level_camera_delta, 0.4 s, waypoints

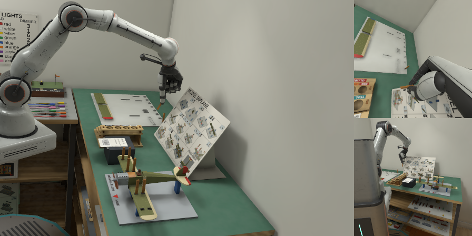R 27 597 1663, 3 99 -12, 21 11 97, 0, tips 21 55 176, 23 75 178, 9 64 89, -15 61 79, -31 60 72. Base. Camera 793, 6 38 92, 99 -16 0

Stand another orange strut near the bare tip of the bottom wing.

R501501377480544518500t503517494i503483494m500500500r500500499l501500500 B500500500
